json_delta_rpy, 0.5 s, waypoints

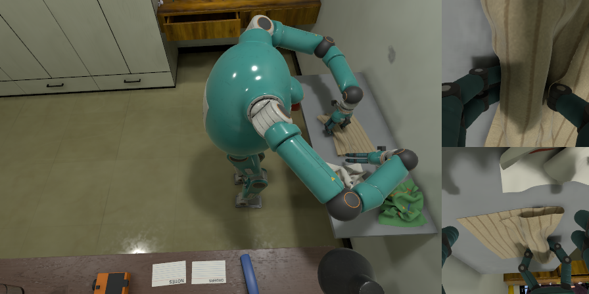R 447 -234 903, -1 53 -85, -100 0 1, 119, tips 0 -69 145, 12 68 147, -12 67 147. L 384 -51 850, 1 -1 -100, 97 23 1, 31, tips 0 32 145, 12 -16 147, -12 -17 146. Base. Camera -124 -741 1840, -3 53 -85, 100 -2 -5

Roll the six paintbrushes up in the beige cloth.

{"right": {"position": {"x": 0.2, "y": 0.0, "z": -0.2}, "thumb": {"thumb_x": 0.0, "thumb_y": 0.1, "thumb_z": 0.1}, "index": {"index_x": 0.0, "index_y": -0.5, "index_z": -0.1}, "middle": {"middle_x": 0.0, "middle_y": -0.4, "middle_z": -0.1}}, "left": {"position": {"x": 0.0, "y": 0.0, "z": -0.9}, "grip": 0.22, "thumb": {"thumb_x": 0.0, "thumb_y": -1.7, "thumb_z": -0.5}, "index": {"index_x": 0.0, "index_y": 2.3, "index_z": -0.6}, "middle": {"middle_x": 0.0, "middle_y": 2.0, "middle_z": -0.4}}}
